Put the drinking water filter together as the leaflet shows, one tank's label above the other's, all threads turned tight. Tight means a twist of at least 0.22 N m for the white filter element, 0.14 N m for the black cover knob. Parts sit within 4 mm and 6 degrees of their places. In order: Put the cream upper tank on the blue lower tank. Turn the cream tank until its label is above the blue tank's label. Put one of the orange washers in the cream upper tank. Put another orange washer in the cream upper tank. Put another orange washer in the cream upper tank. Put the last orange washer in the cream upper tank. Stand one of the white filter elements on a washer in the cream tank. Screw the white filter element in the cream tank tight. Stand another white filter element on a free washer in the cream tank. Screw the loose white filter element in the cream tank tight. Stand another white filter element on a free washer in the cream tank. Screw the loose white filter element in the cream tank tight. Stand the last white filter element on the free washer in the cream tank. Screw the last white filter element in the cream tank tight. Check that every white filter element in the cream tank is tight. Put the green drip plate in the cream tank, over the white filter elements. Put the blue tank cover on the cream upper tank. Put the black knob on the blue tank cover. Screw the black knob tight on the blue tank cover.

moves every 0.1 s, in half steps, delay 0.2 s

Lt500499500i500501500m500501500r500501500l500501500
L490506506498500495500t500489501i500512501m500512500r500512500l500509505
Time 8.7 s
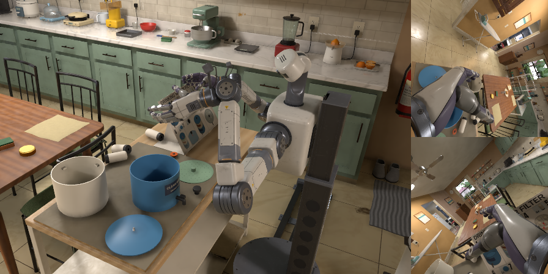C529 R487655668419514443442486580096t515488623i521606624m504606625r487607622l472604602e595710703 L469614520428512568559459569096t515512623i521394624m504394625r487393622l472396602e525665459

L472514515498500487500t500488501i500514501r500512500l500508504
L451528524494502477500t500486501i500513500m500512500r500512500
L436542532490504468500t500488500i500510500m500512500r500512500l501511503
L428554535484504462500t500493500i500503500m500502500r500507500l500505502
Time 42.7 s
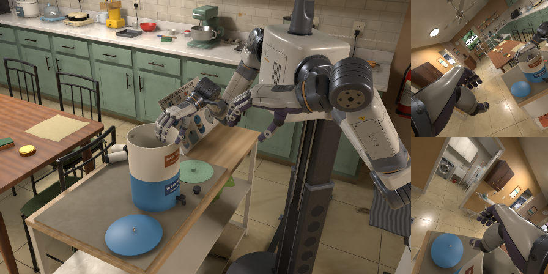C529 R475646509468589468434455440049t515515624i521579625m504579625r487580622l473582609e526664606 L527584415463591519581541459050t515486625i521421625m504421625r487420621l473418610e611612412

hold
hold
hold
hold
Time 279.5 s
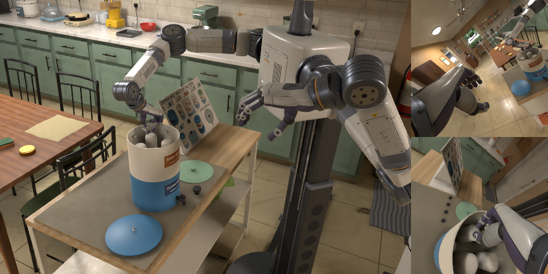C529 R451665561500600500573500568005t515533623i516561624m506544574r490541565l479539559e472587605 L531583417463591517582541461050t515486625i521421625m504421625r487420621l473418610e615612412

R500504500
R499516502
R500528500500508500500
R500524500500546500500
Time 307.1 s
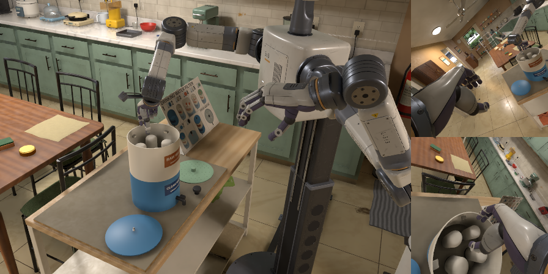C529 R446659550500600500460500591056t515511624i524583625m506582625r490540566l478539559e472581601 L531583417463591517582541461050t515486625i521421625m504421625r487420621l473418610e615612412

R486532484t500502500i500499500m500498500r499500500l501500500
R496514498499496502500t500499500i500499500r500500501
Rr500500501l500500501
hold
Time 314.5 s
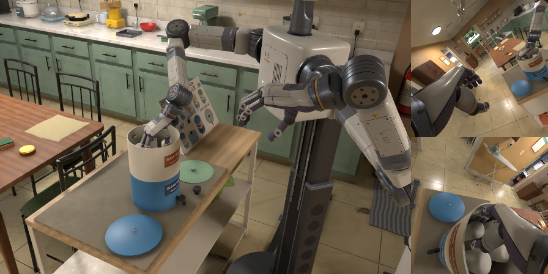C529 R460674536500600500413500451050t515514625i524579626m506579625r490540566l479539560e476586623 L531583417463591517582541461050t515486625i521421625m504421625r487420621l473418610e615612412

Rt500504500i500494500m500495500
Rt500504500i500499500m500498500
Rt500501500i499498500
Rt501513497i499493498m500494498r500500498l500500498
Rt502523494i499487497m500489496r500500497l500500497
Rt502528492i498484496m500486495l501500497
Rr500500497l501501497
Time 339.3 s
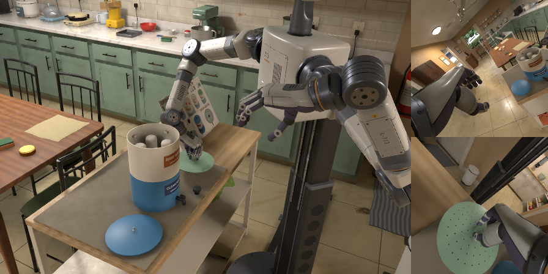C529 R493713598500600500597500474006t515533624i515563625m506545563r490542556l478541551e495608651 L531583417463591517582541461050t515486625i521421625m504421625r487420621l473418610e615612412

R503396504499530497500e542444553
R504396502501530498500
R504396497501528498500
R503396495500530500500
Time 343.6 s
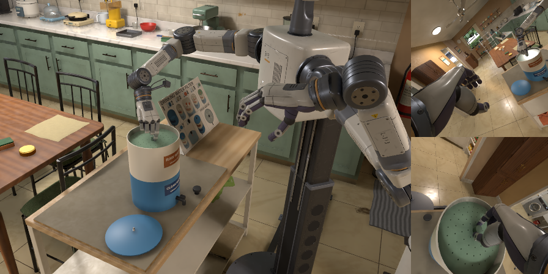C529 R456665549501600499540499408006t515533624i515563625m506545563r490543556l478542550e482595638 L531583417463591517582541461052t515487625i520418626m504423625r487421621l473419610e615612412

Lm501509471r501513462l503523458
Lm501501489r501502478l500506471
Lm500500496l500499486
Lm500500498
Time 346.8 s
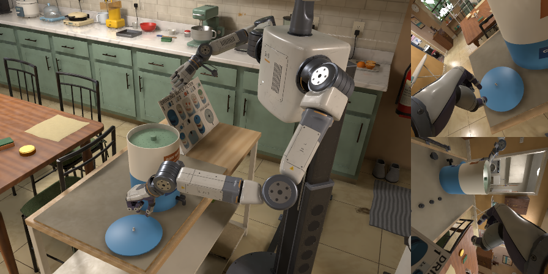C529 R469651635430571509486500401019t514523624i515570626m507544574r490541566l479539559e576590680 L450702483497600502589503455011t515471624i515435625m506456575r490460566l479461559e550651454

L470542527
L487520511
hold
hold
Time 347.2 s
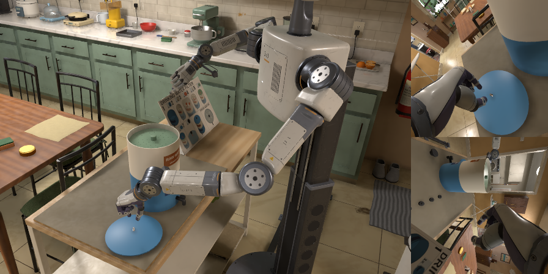C529 R468651635430571510486500401019t514523624i515570626m507544574r490541566l479539559e576590680 L442713492500600500589500454011t515471624i515435625m506456575r490460566l479461559e541649462

hold
hold
hold
hold
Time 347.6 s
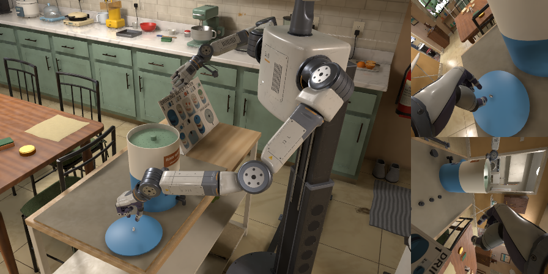C529 R468651635430571510486500401019t514523624i515570626m507544574r490541566l479539559e576590680 L442714492500600500589500454011t515471624i515435625m506456575r490460566l479461559e541649463

R499500502
hold
hold
hold
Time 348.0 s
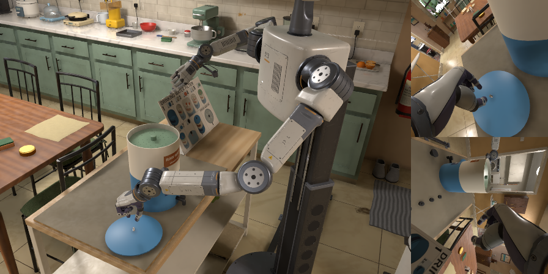C529 R468651635430571510486500401019t514523624i515570626m507544574r490541566l479539559e576590680 L442714492500600500589500455011t515471624i515435625m506456575r490460566l479461559e541649463

L499524502
L499546502
L500554500
L498548499500498500500
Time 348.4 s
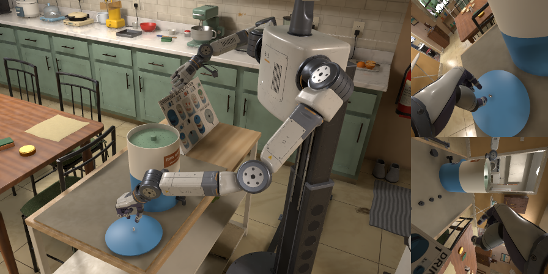C529 R468651635430571510486500401019t514523624i515570626m507544574r490541566l479539559e576590680 L442717492500600500589500454011t515471624i515435625m506456575r490460566l479461559e540649464

L498540499
L500530500
L500516500
hold
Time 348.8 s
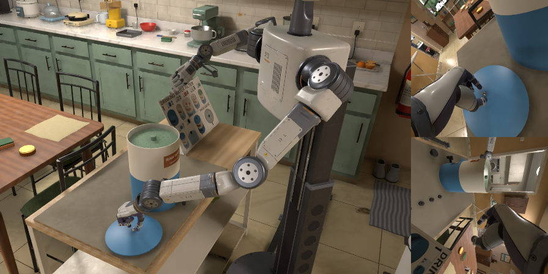C529 R468651635430571510486500401019t514523624i515570626m507544574r490541566l479539559e576590680 L442726492500600501589500455011t515471624i515435625m506456575r490460566l479461559e538649469

hold
Lt500494500i500504500
hold
Lt500494500
Lt500494499i501504500
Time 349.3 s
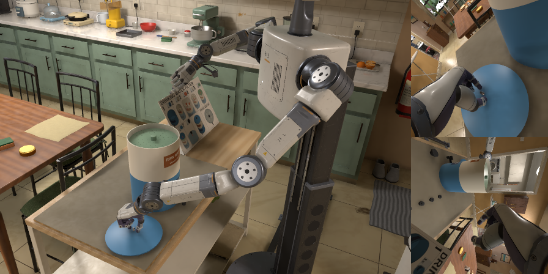C529 R468651635430571510486500401019t514523624i515570626m507544574r490541566l479539559e576590680 L442728492500600500589500455010t515471625i515436625m506456575r490460566l479461559e537649470

Lt500495500i501504501
Lt500496500i501504500
Lt500501500i500505500
Li500506500
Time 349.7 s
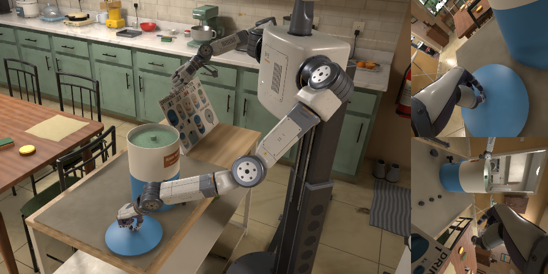C529 R468651635430571510486500401019t514523624i515570626m507544574r490541566l479539559e576590680 L442728492500600500589500455000t515464624i516441626m506456575r490460566l479461559e537649470

Lt500497499i500502499
Lt500492498i501505497m500500498r500500498
Lt501488497i502507496m500500497r500500497l500500497
Lt501490497i501508497m500500497l501500497
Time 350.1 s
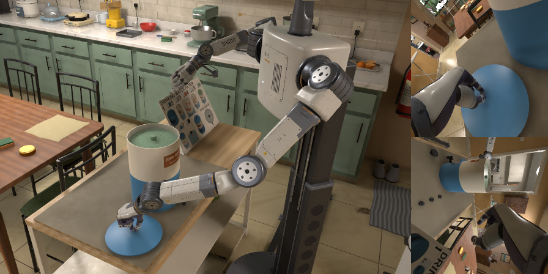C529 R468651635430571510486500401019t514523624i515570626m507544574r490541566l479539559e576590680 L442728492500600500589500455000t515464625i516445626m506456575r490460566l479461559e537649470

Lm500500497r500500497
Lt501494498i501506498m500500497r500500497l501499497
Lt501496499i501504499m500500497r500500497
Li501503499m500500497l500499498
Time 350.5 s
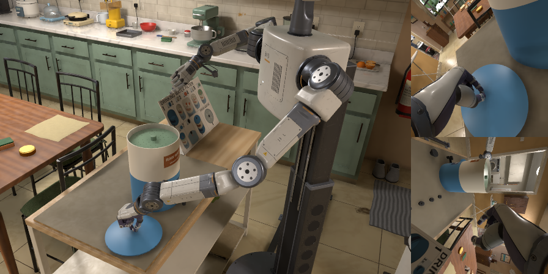C529 R468651635430571510486500401019t514523624i515570626m507544574r490541566l479539559e576590680 L442728492500600500589500455000t515462624i516444625m506456571r490460563l479461557e537649470

L500490500i500504499r500499499l499499499
L500474500l500499500
L494452499
L487436500500502500500
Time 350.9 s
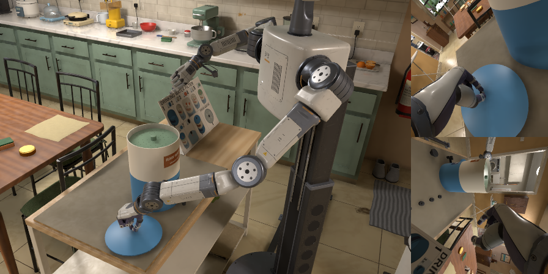C529 R468651635430571510486500401019t514523624i515570626m507544574r490541566l479539559e576590680 L442727492500600500589500455000t515462624i516443625m506456568r491460560l479460554e537649470

L478416500
R500500500 L471400499501504498500t500495499i501506498
L467388499t500494498i501507497m500500499r499499499
L469384499500504500500t500493498i501508497m500500498r499499498l500500499
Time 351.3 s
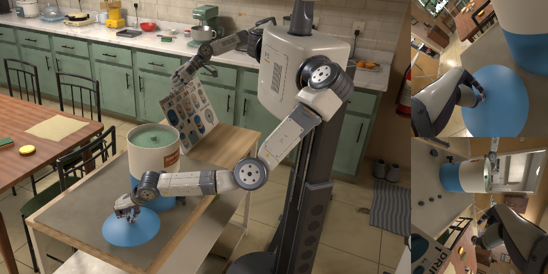C529 R468651635430571510486500401019t514523624i515570626m507544574r490541566l479539559e576590680 L439712492500600500589500454000t516462624i516443626m506456567r491459560l479459554e537646464

L473382500500504500500t500492497l500500498e473458475
L478382500500506500500t500491497m500500497r500499498
L481380501500506500500r500499498l500499498
L486382506500508500500i501508497m500499498r500499498
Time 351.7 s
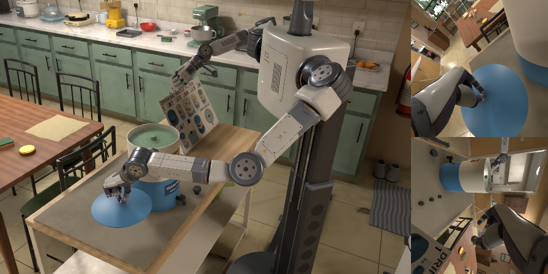C529 R468651635430571510486500401019t514523624i515570626m507544574r490541566l479539559e576590680 L433692492500600500588500452000t515462624i516444625m506456566r490458559l479459553e533640461

L493380510500508500500
L501382516500510500500
L515390528501510498500
L529398544501512498500
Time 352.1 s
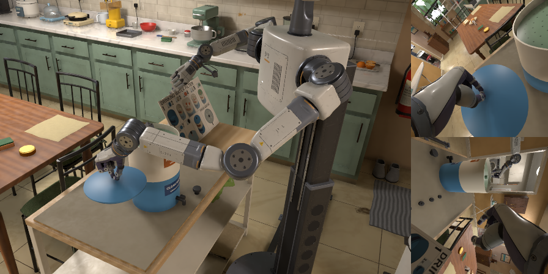C529 R468651635430571510486500401019t514523624i515570626m507544574r490541566l479539559e576590680 L430668493500600500585500448000t515462624i516444625m507455564r490457557l478458551e528632457

L541418564500514500500
L549444584500516500500
L553468597500516500500
L551486605501514498500
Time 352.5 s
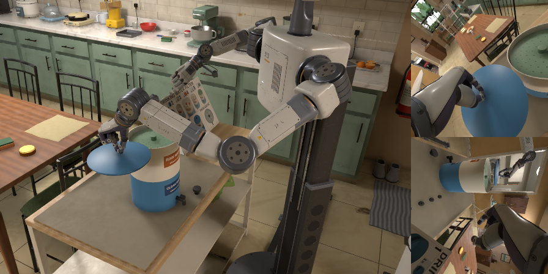C529 R468651635430571510486500401019t514523624i515570626m507544574r490541566l479539559e576590680 L436646503500600500580500440000t515462624i516444625m507455563r490457557l478458551e524626457

L548500606501512498500
L546510607500510500500
L543516608500510500500
L538516608500510500500
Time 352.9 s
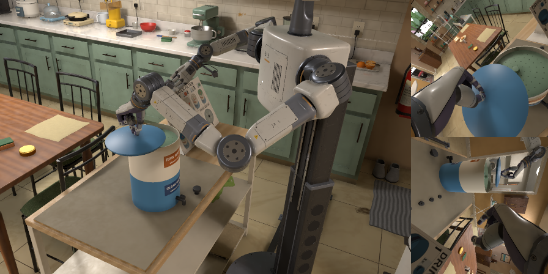C529 R468651635430571510486500401019t514523624i515570626m507544574r490541566l479539559e576590680 L446643522500600500574500433000t515462624i516444625m507455563r490457557l478458551e524629462

L530516594501508498500
L524514576501506498500e491500531
L514510548500504500500e492492511
L506504519t502491497i501507498m500500499r500499499e496492500
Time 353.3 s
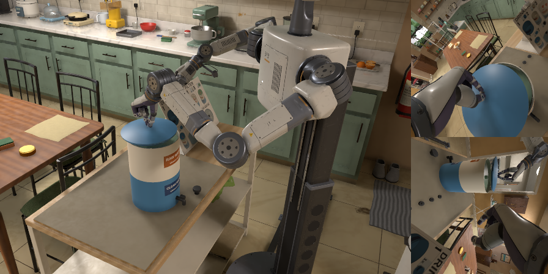C529 R468651635430571510486500401019t514523624i515570626m507544574r490541566l479539559e576590680 L454647543500600500570500428000t515462624i516444625m507455563r490457557l478458551e522632472

L503500504
hold
hold
L501512498507500504500
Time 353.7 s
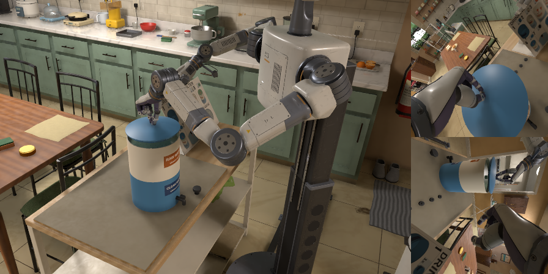C529 R468651635430571510486500401019t514523624i515570626m507544574r490541566l479539559e576590680 L455648549500600500568500427000t515461624i516443625m507455563r490457556l478458551e521631474

L501522494512500506500
L501520494
hold
L500500500501500503500
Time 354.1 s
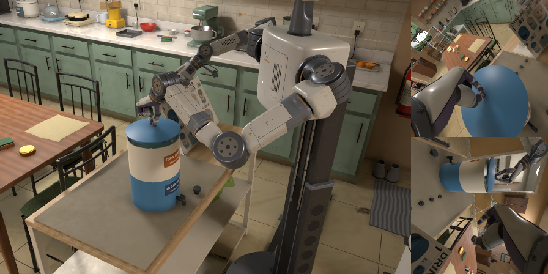C529 R468651636430571510486500401019t514523624i515570626m507544574r490541566l479539559e576590680 L456651549498600504568504427000t516461624i516443626m507455563r490457556l478458551e524634472

hold
L502500501500500500500
L502504501
L500512500500500500500
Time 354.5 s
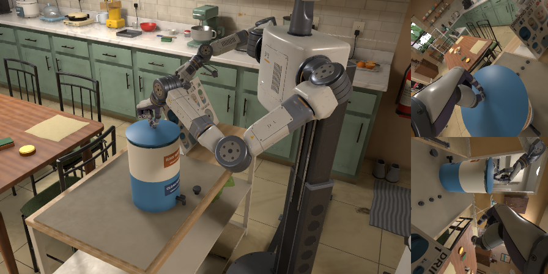C529 R468651635430571510486500401019t514523624i515570626m507544574r490541566l479539559e576590680 L455651548496600506568507427000t516461624i516443626m507455563r490457556l478458551e525635471

L500518500501500503500
L500520500
L501516498
hold
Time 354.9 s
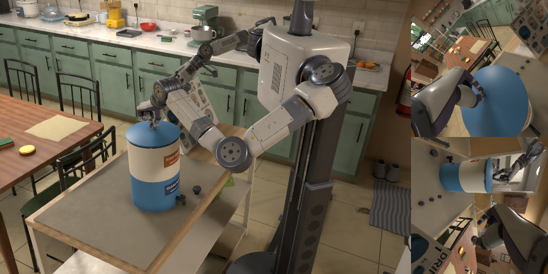C529 R468651635430571510486500401019t514523624i515570626m507544574r490541566l479539559e576590680 L455654549496600506568507427000t516461624i516443626m507455563r490457556l478458551e525636471

hold
L500504500t500493498
hold
hold
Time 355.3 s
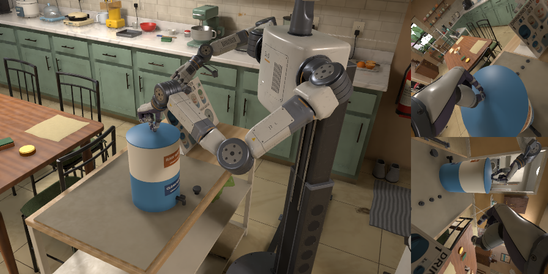C529 R468651635430571510486500401019t514523624i515570626m507544574r490541566l479539559e576590680 L456655549496600506568508427000t516461624i516443626m507455563r490457556l478458551e526637471

Rt500497501i500505501m499500505
Rt500486502i500517502m499504522
Rt500474500i503526500m498525542
Rt501470498i506526498m499549545
Rt501478497i506519497m499558527
Ri506510498m502536508
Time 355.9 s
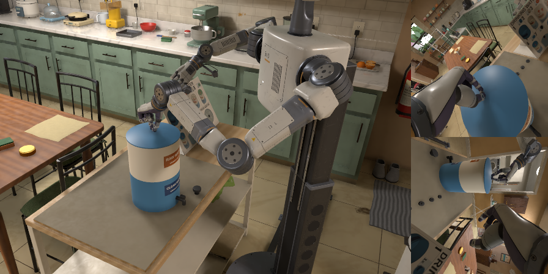C529 R468651635430571510486500401054t514504626i517592627m504556608r490541566l479539559e576590680 L456655549496600506568508427000t515461624i516443626m507455563r490457556l478458551e526637471

Rm502518499
hold
R500500496t500505501i500493501m501494500 Lt500494498i501506498
R500504475500498496500t500516501i500485501m500487500 Lt500498499i500502499
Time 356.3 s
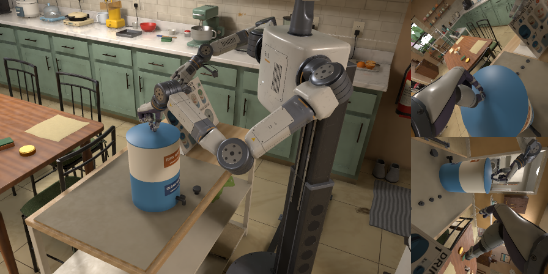C529 R468651635430571510486500401096t515488623i523605624m506603625r490541566l479539559e576590680 L456655549496600506568508427000t515461624i516443626m507455563r490457556l478458551e526637471

R502510454499498488500i500486500m500487500 L498502499t500501500i500499500
R518528439497494476500t500512500i500489500m500488500 L498484499t500504500i499497500
R535548437495492466500t500512500i500488500m500488500 L499462497t500506500i499495500
R547566444497490462500t500507500i500489500m500488500 L501450498t500510500i499491499m500501505r500502503l501502502
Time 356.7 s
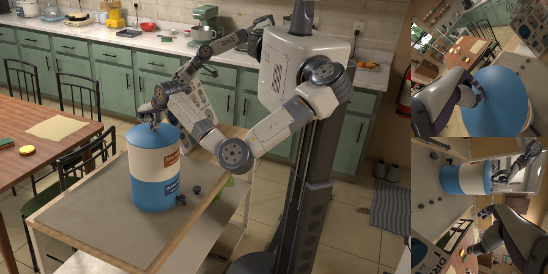C529 R469653629434575509487500401073t515503624i524590625m506592625r490541566l479539559e569585681 L456655549496600506568507427000t515462624i516441626m507455563r490457556l478458551e526637471

R554576449497490462500t500506500i500495500m500495500 L505456496499500502500i499494500m500501504r500501503l501503503
R555582447497490462500t500504500i500497500m500496500 L512470481498500508500m500501508r500502506l501502506
R549582440498492465500 L520488461496500516500m500500504r500501503l500501505
R544584428499492468500t500501500 L534502434494500524500m500499504
